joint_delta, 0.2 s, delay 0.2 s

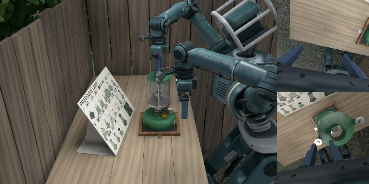R joints 142 22 -115 95 -43 86 78, 394 -70 340, 0 0 -100, -29 -96 0, 34. L joints -8 126 37 119 -46 93 -135, 314 273 332, 0 0 -100, 0 -100 0, 110. Torso joints 350. Base. Camera 413 1234 881, 5 -89 -45, -100 -4 -4

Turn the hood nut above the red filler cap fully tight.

R507571524497480570297500 L500502501498501501499500 T499 B500500500
